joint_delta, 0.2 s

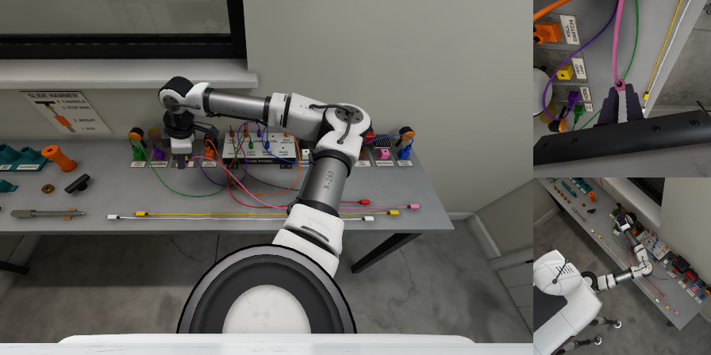R joints 30 89 -88 110 -83 78 -30, 653 257 941, -8 27 -96, -95 -31 -1, 13. Torso joints 668. Base. Head 0 55. Camera 242 0 1448, 57 0 -82, 0 -100 0

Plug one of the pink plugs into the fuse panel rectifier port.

R459563471444489579419487 B500500500 E499500
